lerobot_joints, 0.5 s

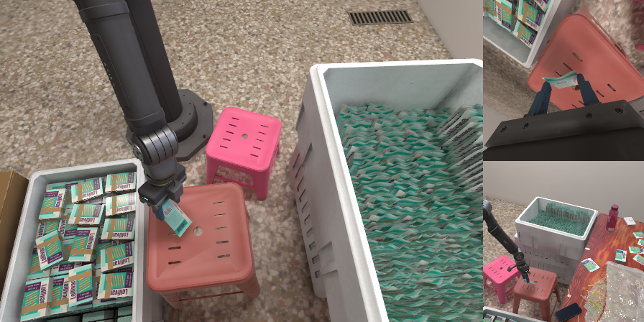R joints 30 82 65 -26 22 -17, 563 -354 536, 9 -25 -96, -18 95 -26, 52. Camera 849 -395 1193, -31 36 -88, 75 66 0
{"j1.pos": 29.8, "j2.pos": 82.5, "j3.pos": 65.1, "j4.pos": -26.3, "j5.pos": 22.5, "j6.pos": -17.4, "grip.pos": 47}

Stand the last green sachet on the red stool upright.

{"j1.pos": 24.2, "j2.pos": 84.7, "j3.pos": 56.6, "j4.pos": -30.1, "j5.pos": 42.7, "j6.pos": -26.6, "grip.pos": 45}
